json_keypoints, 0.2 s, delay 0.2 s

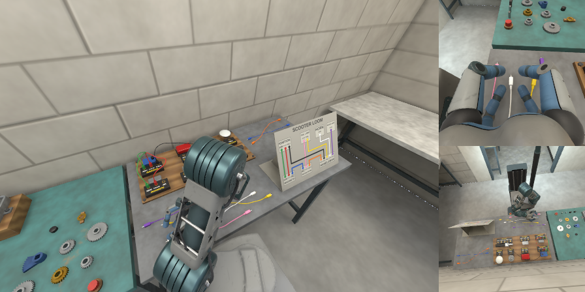R 302 165 920, -3 79 -61, 73 -40 -55, 44, tips 0 -31 158, 31 0 158, 0 32 158, -32 0 158. Base. Head -28 42. Camera 15 124 1555, 65 -34 -67, -46 -89 0
{"arm": {"points": [305.3, 70.1, 992.9, 278.9, 177.9, 937.4, 325.3, 152.5, 902.3], "thumb": [0.0, -31.0, 157.9], "index": [31.2, 0.0, 157.6], "middle": [0.0, 31.5, 157.5], "ring": [-31.5, 0.0, 157.9]}, "base": [0.0, 0.0, 0.000], "head": [-0.483, 0.740]}

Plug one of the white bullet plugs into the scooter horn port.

{"arm": {"points": [304.5, 70.8, 983.4, 278.0, 178.1, 926.7, 324.1, 152.2, 891.7], "index": [31.2, 0.0, 157.5], "middle": [0.0, 31.6, 157.5], "ring": [-31.6, 0.0, 157.8]}, "base": [0.1, 0.0, 0.000]}
